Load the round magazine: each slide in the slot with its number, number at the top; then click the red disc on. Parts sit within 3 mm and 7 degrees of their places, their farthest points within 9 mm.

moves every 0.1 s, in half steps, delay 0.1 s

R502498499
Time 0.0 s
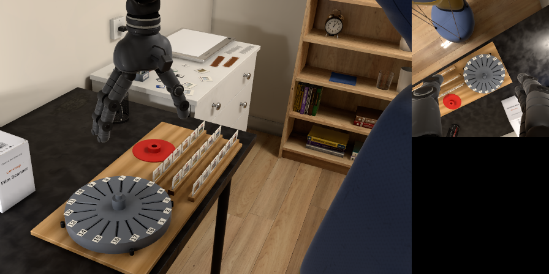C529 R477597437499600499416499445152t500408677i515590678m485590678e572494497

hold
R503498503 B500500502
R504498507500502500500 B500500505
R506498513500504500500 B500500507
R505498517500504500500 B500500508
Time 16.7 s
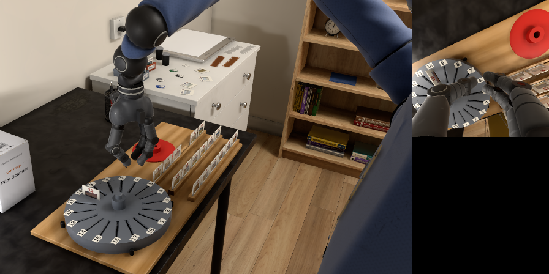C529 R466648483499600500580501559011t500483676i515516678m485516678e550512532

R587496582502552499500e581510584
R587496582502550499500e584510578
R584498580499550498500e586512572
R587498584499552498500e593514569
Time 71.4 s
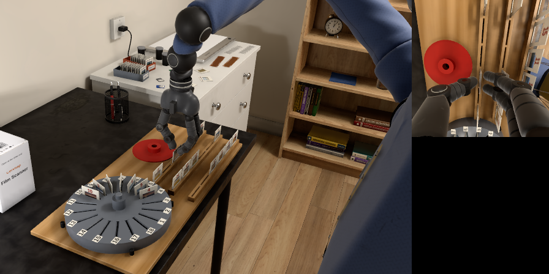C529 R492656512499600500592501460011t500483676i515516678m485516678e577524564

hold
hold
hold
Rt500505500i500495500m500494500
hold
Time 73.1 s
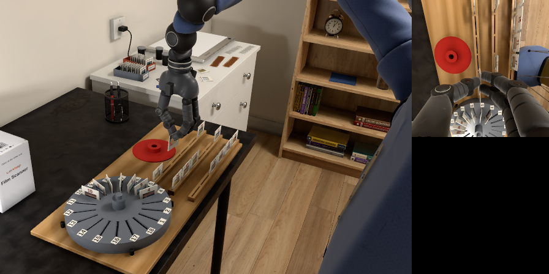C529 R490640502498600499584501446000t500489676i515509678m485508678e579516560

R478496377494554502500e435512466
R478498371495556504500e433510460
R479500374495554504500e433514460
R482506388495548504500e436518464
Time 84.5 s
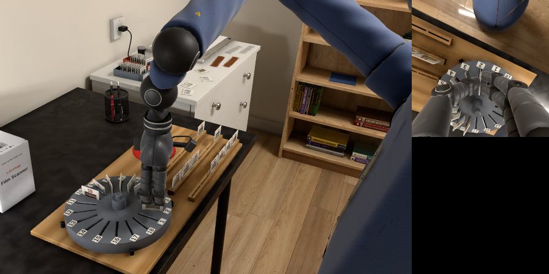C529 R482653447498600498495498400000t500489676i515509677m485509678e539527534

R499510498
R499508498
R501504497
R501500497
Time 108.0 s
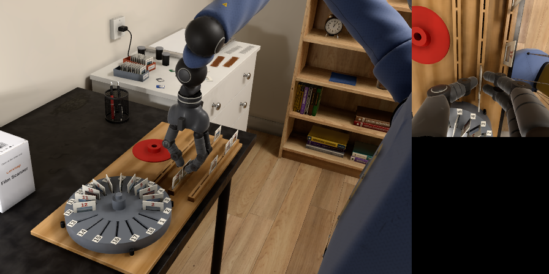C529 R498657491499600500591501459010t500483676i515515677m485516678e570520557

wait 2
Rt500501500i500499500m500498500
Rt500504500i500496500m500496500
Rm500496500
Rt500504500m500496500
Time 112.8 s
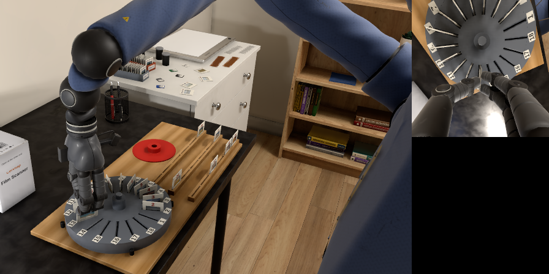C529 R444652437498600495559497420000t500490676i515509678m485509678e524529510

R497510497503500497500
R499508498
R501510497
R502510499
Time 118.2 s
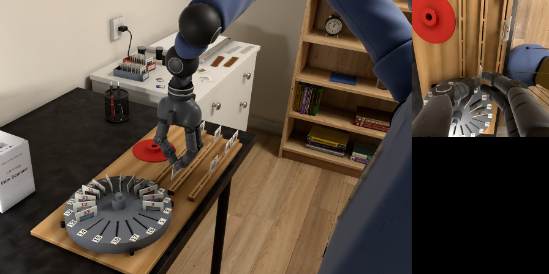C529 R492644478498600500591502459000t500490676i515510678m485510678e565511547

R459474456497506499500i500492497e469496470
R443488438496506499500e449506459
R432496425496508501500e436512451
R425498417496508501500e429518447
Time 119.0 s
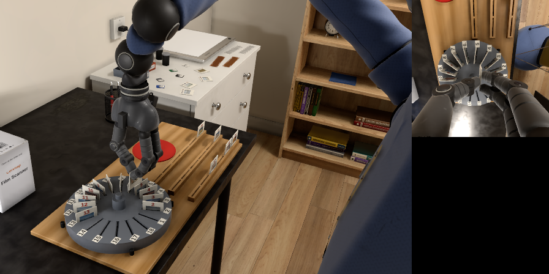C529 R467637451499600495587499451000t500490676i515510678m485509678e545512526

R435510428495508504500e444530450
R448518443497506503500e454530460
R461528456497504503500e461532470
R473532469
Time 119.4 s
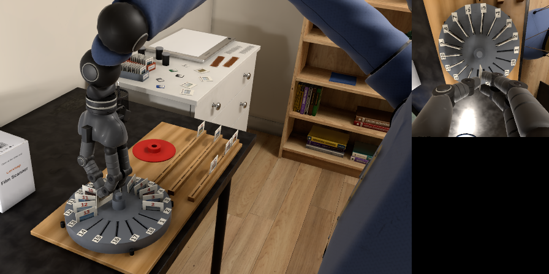C529 R453640436497600493584498447000t500490676i515510678m485509678e533517514

R486530483499502503500
R495526491
R499516496
R499508498
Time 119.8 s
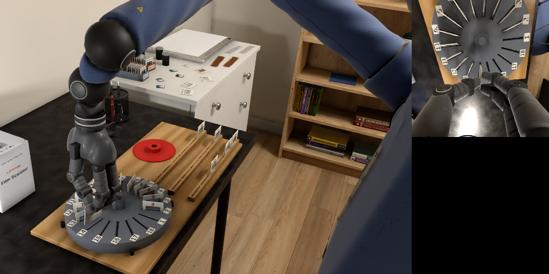C529 R449646432497600492584498445000t500490676i515510678m485509678e528523511

hold
R501500497
hold
hold
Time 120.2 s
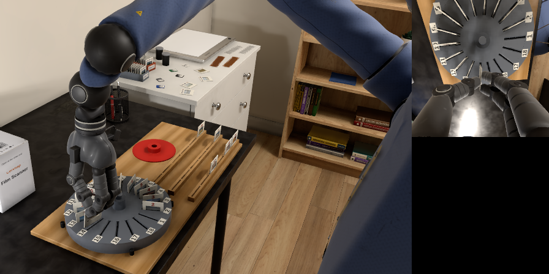C529 R449648431496600491584499445000t500490676i515510678m485509678e527523511

hold
R502500499
R503504501
R503508501
R503508501
R503508501501500497500
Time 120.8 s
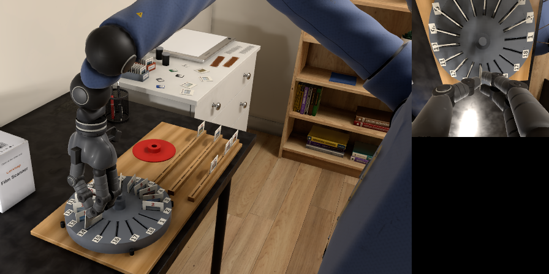C529 R449649432496600491584499445000t500490676i515510678m485509678e527524512

R501508497505500496500
R498508492507500496500
R498508492507500496500
R498508494507500496500
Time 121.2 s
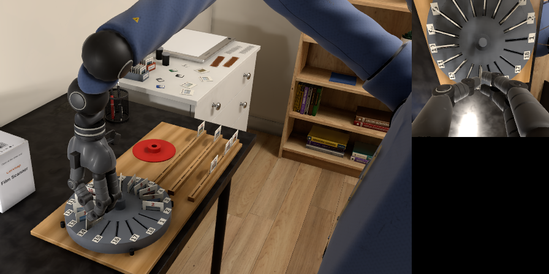C529 R450651432498600493584498445000t500490676i515510678m485509677e525525509

R497508497505500496500
R499510496503500497500
R501510496504500499500
R499510498
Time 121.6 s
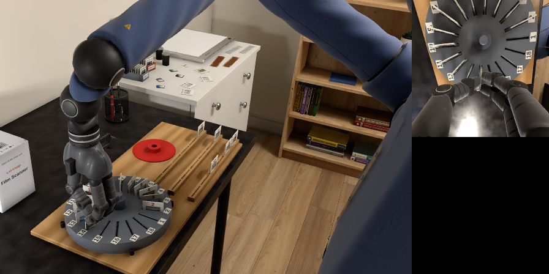C529 R449654431501600497584497445000t500490676i515510678m485509677e523525504

R499508498
hold
hold
hold
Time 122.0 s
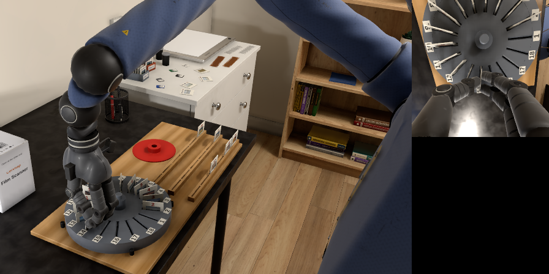C529 R449656431502600499584498445000t500490676i515510678m485509678e522526503

Rt500505498i500495499m500496499
Rt500501500i500499500m500499500
Rt500498500i500502500m500501500
Rt500497500i500503500m500503500
Rt500496499i500504499m500504499
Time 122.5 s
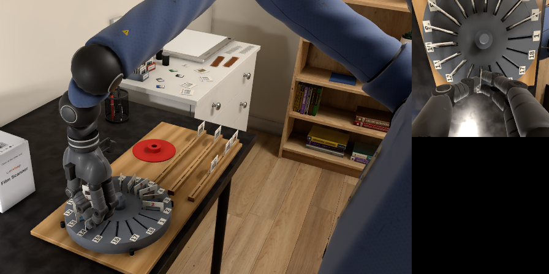C529 R449656431501600499584498445000t500488677i515511678m485510678e522526503

Ri500504500m500504500
Rt500497500
Rm500502500
R502494499t500498500m500502500
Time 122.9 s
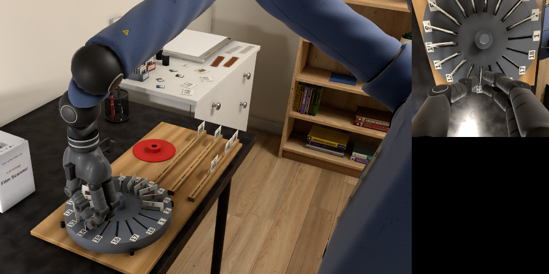C529 R449656431501600499584498445007t500485676i515515678m485514678e522526503

R502484499t500498500i500501500
R505470503
R514458512
R529458531500498500500e532468530
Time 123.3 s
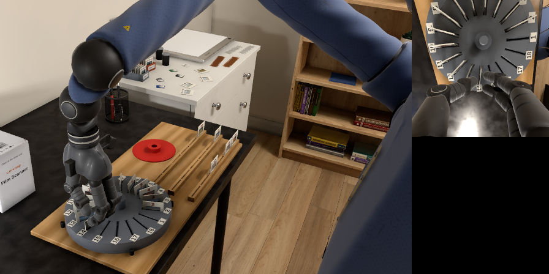C529 R449652432501600499584498445011t500483676i515516678m485516678e523524503

R545468551
R561480567500496500500
R572492582500496500500
R579496590500496500500e565484586
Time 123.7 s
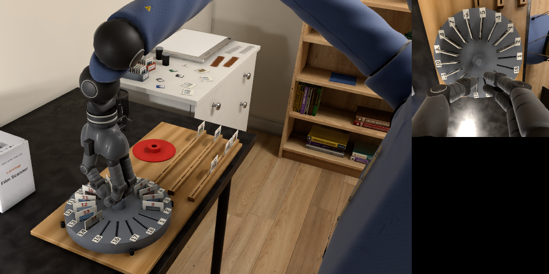C529 R458646442501600499585499447011t500482676i515516678m485516678e532518514

R582498594502496499500e570484583
R583498591502494499500e574488581
R583498591e577492578
R582498594501496497500e581492577
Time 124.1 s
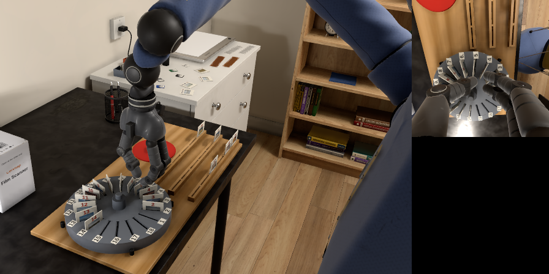C529 R475646462500600499586500450011t500482676i515516678m485516678e548515533

R581498592501494497500e584496574
R581498590502494499500e590500572
R581496592502496499500e595500569
R583496591502496499500e598502565
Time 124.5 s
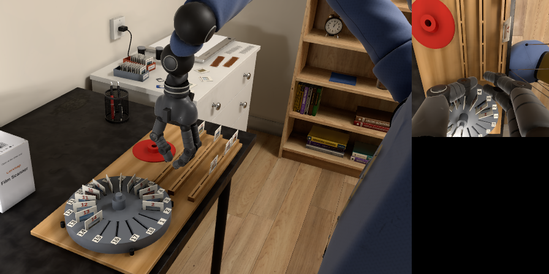C529 R493646483499600499588500453011t500482676i515516678m485516678e568513550

R583498591502494499500e601506562
R581498592e605510559
R581498590502496499500e607514554
R575500583502496499500e603516547
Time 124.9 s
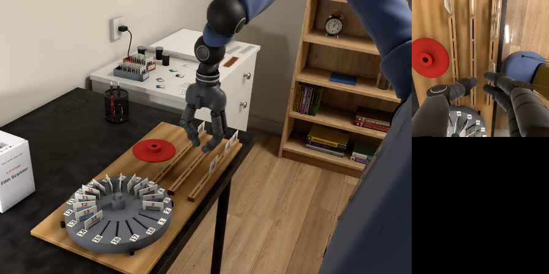C529 R511646504499600500590501456011t500482676i515516678m485516678e591514564

R567504573502496499500e590520541
R552512557e566532538
R536522541502498499500e542554541
R523532526501498497500e520558538
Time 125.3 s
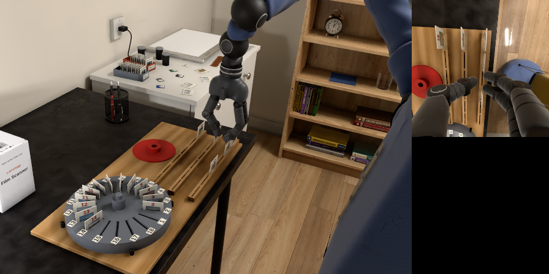C529 R525647520498600500591502458011t500482676i515516678m485516678e612518574

R512534513
R505528503
R501520497
R501512497
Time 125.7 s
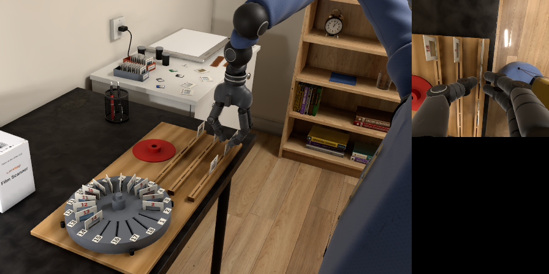C529 R529654525499600500591501459011t500482676i515516678m485516678e614527579

hold
hold
hold
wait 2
Rt500504500i500495500m500496500
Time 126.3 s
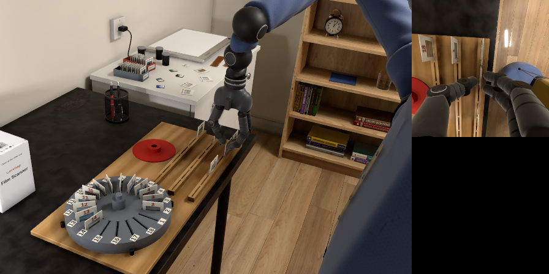C529 R529657525499600500591501459011t500482676i515516678m485516678e613528580

hold
Rm500496500
Rt500504500i500495500m500496500
Ri500495500m500496500
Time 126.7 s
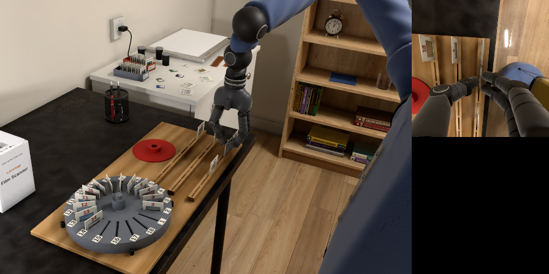C529 R529657525499600500591501459003t500486676i515511678m485512678e613528580

Rt500504500m500496500
R499490498t500499500i500499500m500500499
R499476498t500504498i500497498m500498499
R501454497t500508496i500493496m500494497
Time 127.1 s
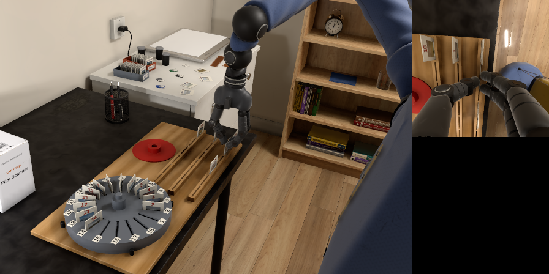C529 R529655525499600500591501459000t500487677i515509679m485510678e613528580

R501432496t500511495i500492496m500492497e527468487
R497426490
R488436483
R475458468500498500500
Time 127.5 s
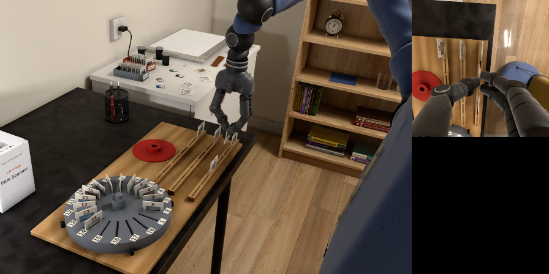C529 R528642524499600501591501459000t500489675i515508677m485509677e617521577

R460476448500496500500e451480478
R445488427497496499500e423480470
R434494412497496499500e407484464
R428498405498494501500e399488460
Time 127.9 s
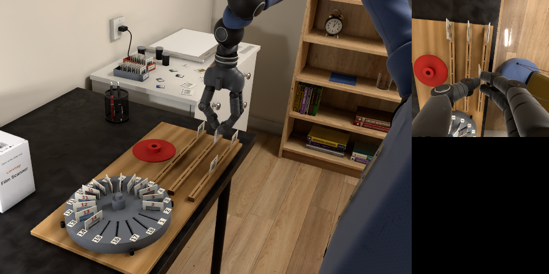C529 R519637511499600500592500461000t500489675i515508677m485509677e607516571

R427498401496494501500e401492458
R427498401496494501500e404496455
R427498401496494501500e407500452
R427498401496496501500e408502449
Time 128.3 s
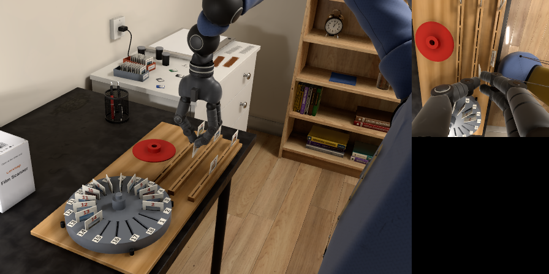C529 R503638491500600498594500466000t500489675i515508677m485509677e584513560

R427498401496496501500e412504446
R427498401497494503500e415506445
R428498403497494503500e419510442
R428498403496494501500e419510437
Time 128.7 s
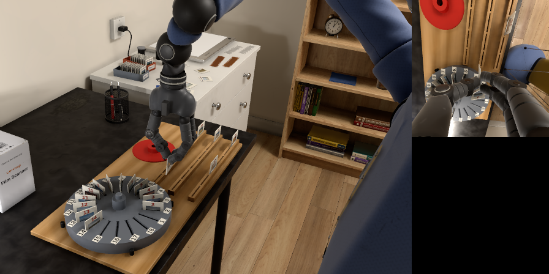C529 R487638469499600496595499469000t500489675i515508677m485509677e564512546

R425498402496494501500e423512434
R425498402496494501500e426514431
R428498403496496501500e429516428
R431502408497496503500e434516431
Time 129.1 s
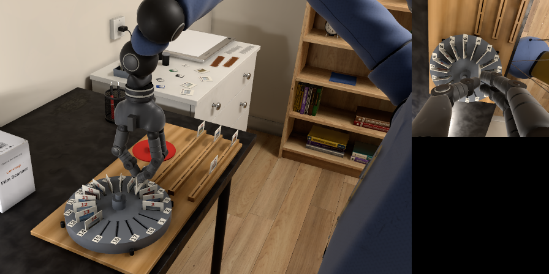C529 R471638448500600493596498474000t500489675i515508677m485509677e546514530

R441508420497496503500e443520438
R454518435497496503500
R466528452
R477532467498498501500
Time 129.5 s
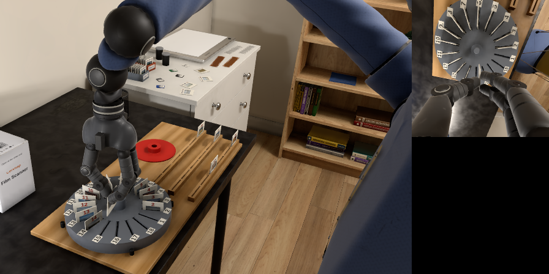C529 R460640434500600492597498476000t500489675i515508677m485509677e534517516

R486532481
R493526490
R498514494
R501506497
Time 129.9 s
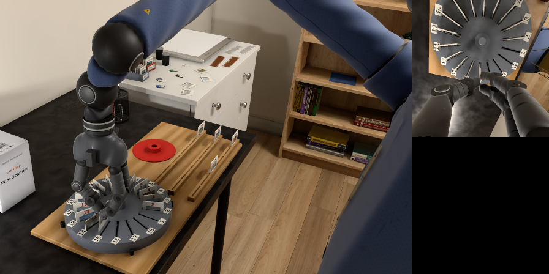C529 R456647429500600491597498477000t500489675i515508677m485509677e528523512

R501502497
hold
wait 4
R502500499
R504502499500502500500
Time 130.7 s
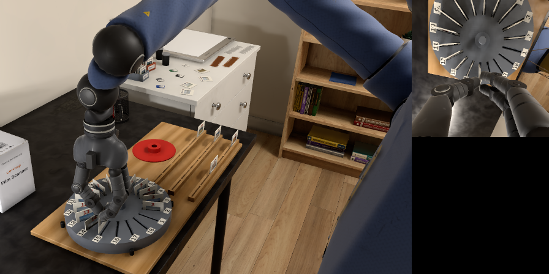C529 R456648429500600491597498477000t500489675i515508677m485509677e528523512

R504506501500506500500
R503508503
R503508501503502501500
R501508497506500500500
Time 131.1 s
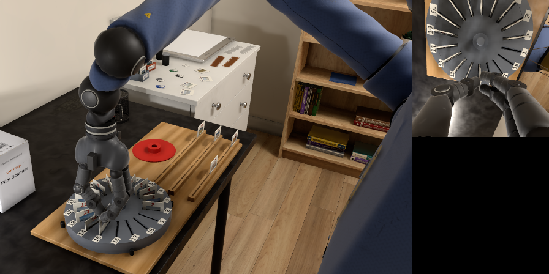C529 R456649429500600490597498474000t500489675i515508677m485509677e528525513

R500508494508500498500
R498508492508500498500
R498510492508500498500
R498510494508502499500
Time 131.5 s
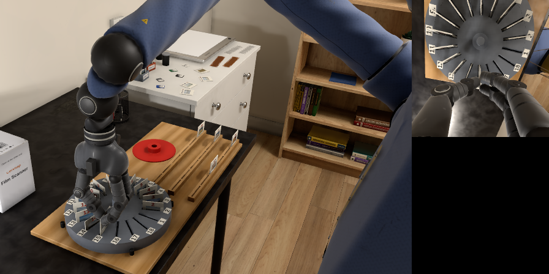C529 R456651429500600495597498474000t500489675i515508677m485509677e526524509

R499508496506502500500
R501508496504500499500
R501510497
R499510498e496504493
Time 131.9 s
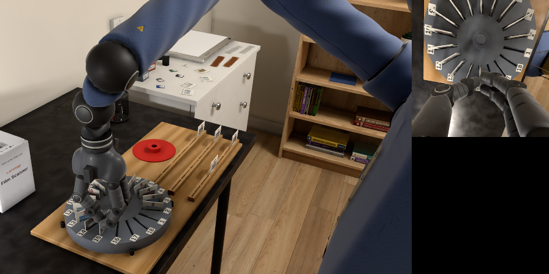C529 R456654428501600499596498473000t500489675i515508677m485509677e524524504

R499506498e496502495
hold
hold
hold
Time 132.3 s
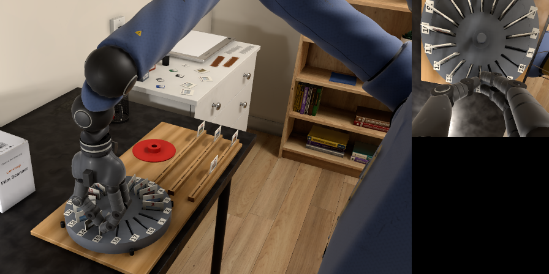C529 R456655428502600499596498474000t500489675i515508677m485509677e523525503

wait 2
R502500499
hold
R502498499
hold
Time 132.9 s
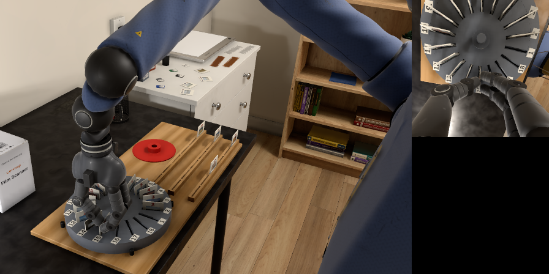C529 R456656428502600499596498474000t500489675i515508677m485509677e523525504

hold
Ri500494498
Rt500504498i500497499m500497499
Rt500499500i500500499m500501500
Rt500498500i500501500m500502500
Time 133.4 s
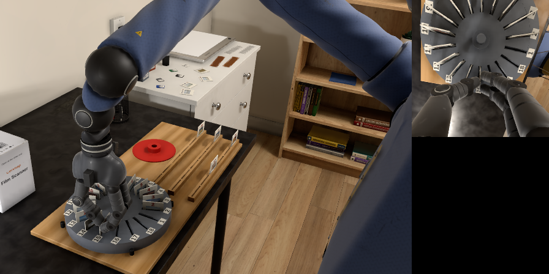C529 R456656428502600499596498474000t500488676i515508678m485509677e523525504

Rt500497500i500503500m500503500
Rt500497500i500504500m500504500
Rm500503500
Ri500504500m500503500
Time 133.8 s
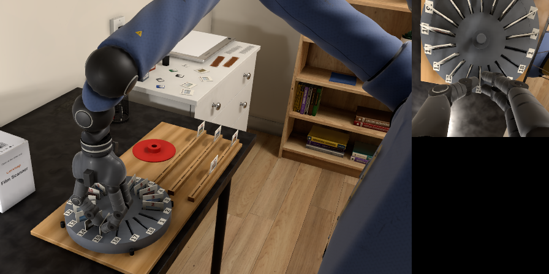C529 R456656428501600499596498474005t500485676i515511678m485513677e523525504

Rt500499500i500504500
R502492499t500499501m500502501
R502484499
R506470505t500499501
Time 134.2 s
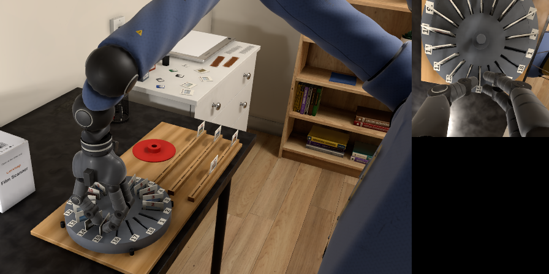C529 R456655428501600499596498474009t500484676i515515677m485515678e523524504

R513456515t500499500
R525456534
R540468552500502500500
R555484573500504500500e549482570
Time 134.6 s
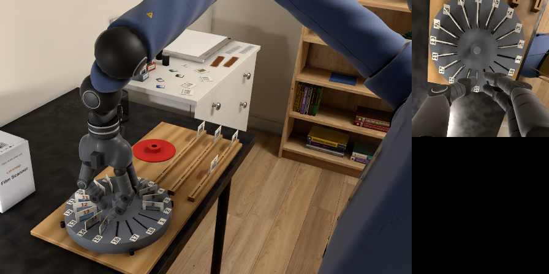C529 R460647434501600499596499473011t500483677i515516678m485516678e528520508

R566492590500504500500
R573496599502504499500
R575498598502504499500e570494589
R572498595502504499500e575494583
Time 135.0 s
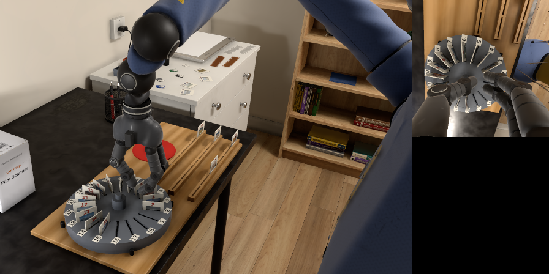C529 R472646451500600499596500471011t500482677i515516678m485516678e541516526

R572498597502504499500e578496582
R572498597502504499500e582498581
R572498597502504499500e587498577
R572498597501504497500e591502574
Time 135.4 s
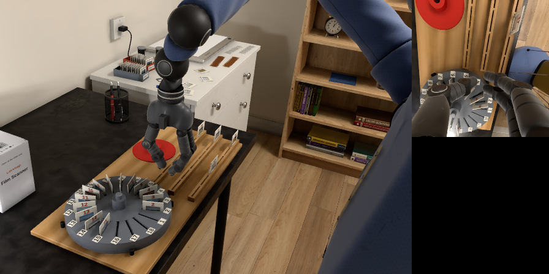C529 R490646475499600500595501468011t500482677i515516678m485516678e559515544

R572498597501504497500e594506573
R573498599502504499500e599508569
R572496597502504499500e604510564
R572496597502504499500e607514559
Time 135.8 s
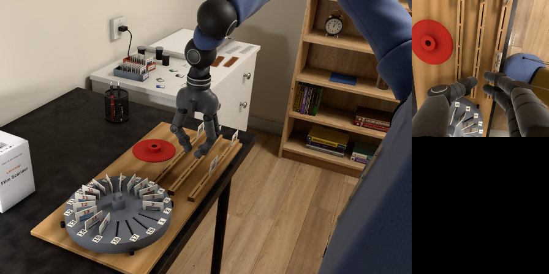C529 R505646497499600500594501465011t500482677i515516678m485516678e580516560

R572498595502504499500e610516555
R572498597502504499500e611520551
R572498595502504499500e611522545
R566500588502504499500e602526539
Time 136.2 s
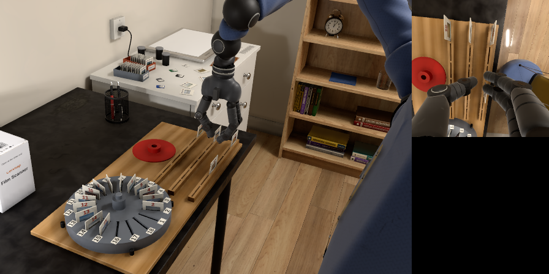C529 R521646519498600500592501462011t500482677i515516678m485516678e605519572

R558504576502504499500e587528531
R544512560e564528524
R532524542e540528519
R519530526
